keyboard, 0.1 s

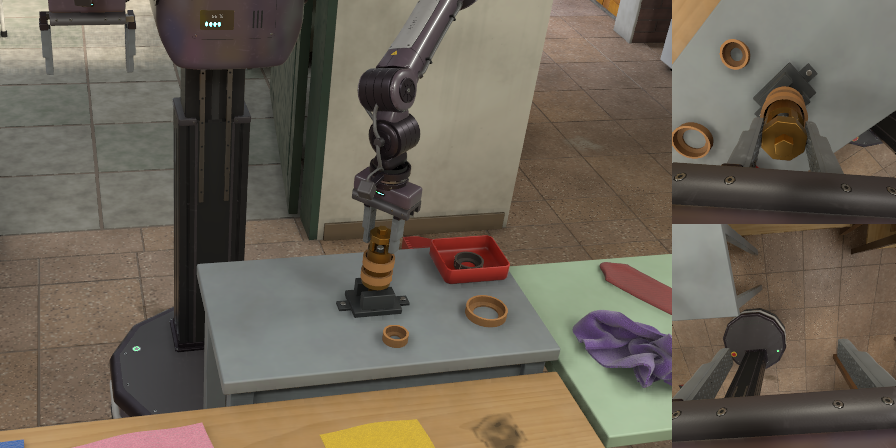R -330 654 1446, 0 100 0, -97 0 -26, 110. L 160 952 1461, 0 100 0, -83 0 56, 42. Base. Camera 1094, 4 53 84, 100 -8 0

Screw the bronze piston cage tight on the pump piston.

L> e12 x10
